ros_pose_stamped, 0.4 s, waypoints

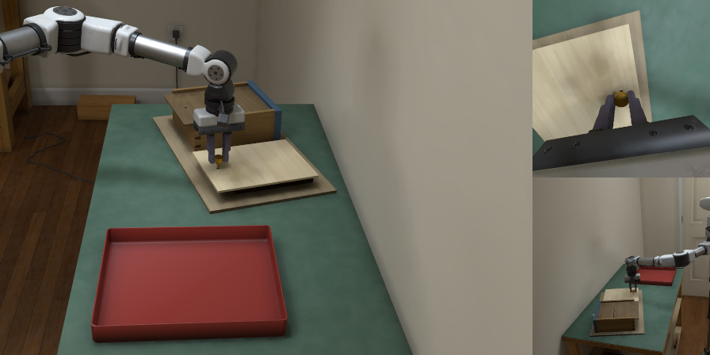R 805 -152 76, 0 1 -100, -93 36 1, 23. Base. Camera -182 -1336 865, 61 63 -48, 73 -68 4
pose: {position: {x: 0.8046, y: -0.1516, z: 0.0765}, orientation: {x: -0.567, y: 0.824, z: 0.005, w: 0.002}}
gripper: {position: 0.0234}
base: {forward: 0.0000, left: 0.0000, turn_left: 0.000}

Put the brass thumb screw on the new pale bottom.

pose: {position: {x: 0.8043, y: -0.1518, z: 0.0664}, orientation: {x: -0.567, y: 0.823, z: 0.003, w: 0.000}}
gripper: {position: 0.0004}
base: {forward: 0.0002, left: 0.0002, turn_left: 0.000}
